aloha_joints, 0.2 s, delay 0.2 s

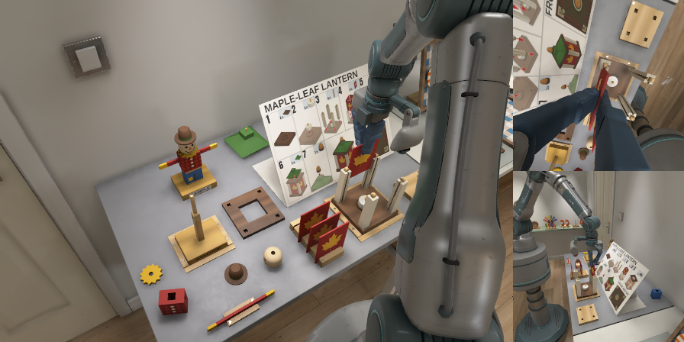R joints 45 36 102 -1 43 -128, 421 -396 198, 0 -1 -100, -99 12 0, 2. Torso joints 262. Base. Camera 39 240 852, 54 -41 -73, -61 -79 -1
[0.788, 0.620, 1.772, -0.009, 0.745, -2.231, 0.02, 0.262, 0.000, 0.000, 0.000]

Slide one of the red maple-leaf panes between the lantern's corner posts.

[0.789, 0.713, 1.787, -0.011, 0.635, -2.230, 0.00, 0.262, 0.000, 0.000, 0.000]
